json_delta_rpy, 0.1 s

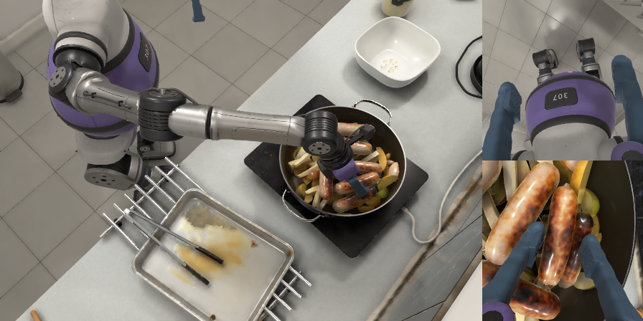R 714 -538 116, 46 -14 -88, 20 -95 25, 40. L 371 -63 253, 0 0 -100, 0 -100 0, 100. Camera 489 -937 1030, -4 46 -89, 100 -5 -7

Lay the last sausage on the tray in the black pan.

{"right": {"position": {"x": 0.4, "y": 0.8, "z": 4.3}}}
